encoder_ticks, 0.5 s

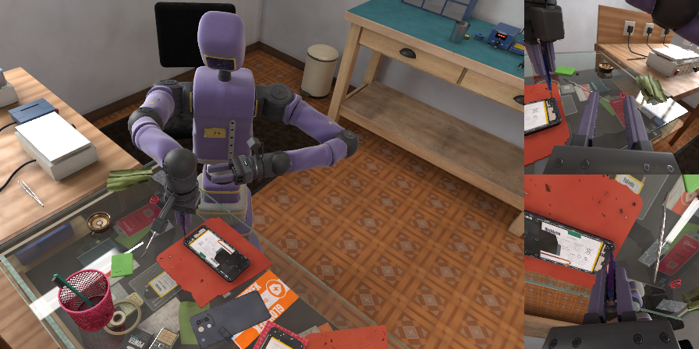R joints 115 12 -92 46 101 -103 -130, 477 -88 89, 0 -1 -100, -26 -96 1, 9. L joints 81 58 -82 131 141 -3 118, 338 -22 103, 26 -97 0, -97 -26 0, 28. Torso joints 283. Camera 1036 -11 788, -71 11 -69, 7 99 9
3357,2187,999,2568,3195,875,563,9,2966,2710,1120,3543,3657,2016,3391,28,283

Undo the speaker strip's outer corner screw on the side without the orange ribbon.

3369,2185,959,2566,3230,891,1272,0,2963,2709,1122,3542,3656,2015,3390,28,284
